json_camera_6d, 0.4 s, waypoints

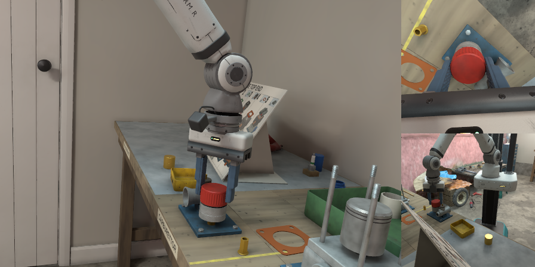R 27 111 639, -9 98 19, -89 -17 41, 51. Camera 307, 10 -98 -20
{"arm": {"position": [0.027, 0.111, 0.639], "rotation": [-0.438, 0.135, -0.889, -0.894, -0.168, 0.415], "gripper": 0.051}}

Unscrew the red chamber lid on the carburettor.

{"arm": {"position": [0.027, 0.111, 0.639], "rotation": [0.451, 0.223, -0.864, -0.887, 0.004, -0.462], "gripper": 0.042}}
